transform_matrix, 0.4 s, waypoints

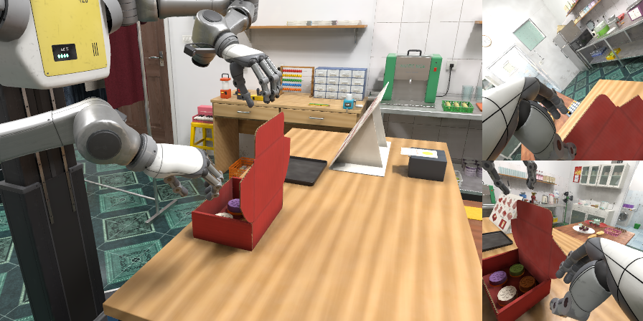R 577 -174 1050, -10 50 -86, 87 47 16, 33, tips 14 26 134, 25 75 135, 6 75 135, -11 77 131. L 621 61 1190, 34 -3 -94, -87 36 -33, 49, tips 13 -18 134, 25 -83 135, 6 -84 135, -12 -85 131. Base. Camera 943 -759 1366, -38 85 -35, 91 41 -1
right matrix: -0.486 0.868 -0.104 0.577 0.731 0.469 0.495 -0.174 0.478 0.165 -0.863 1.050; gripper: 0.033; thumb: 0.014 0.026 0.134; index: 0.025 0.075 0.135; middle: 0.006 0.075 0.135; ring: -0.011 0.077 0.131
left matrix: -0.351 -0.872 0.341 0.621 -0.931 0.363 -0.028 0.061 -0.100 -0.328 -0.939 1.190; gripper: 0.049; thumb: 0.013 -0.018 0.134; index: 0.025 -0.083 0.135; middle: 0.006 -0.084 0.135; ring: -0.012 -0.085 0.131
base: 0.000 0.000 0.000

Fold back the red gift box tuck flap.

right matrix: -0.314 0.942 -0.118 0.609 0.658 0.305 0.689 -0.171 0.685 0.139 -0.715 1.059; gripper: 0.034; thumb: 0.014 0.025 0.134; index: 0.025 0.076 0.136
left matrix: -0.110 -0.889 0.445 0.688 -0.993 0.117 -0.012 0.030 -0.041 -0.444 -0.895 1.201; thumb: 0.013 -0.019 0.134
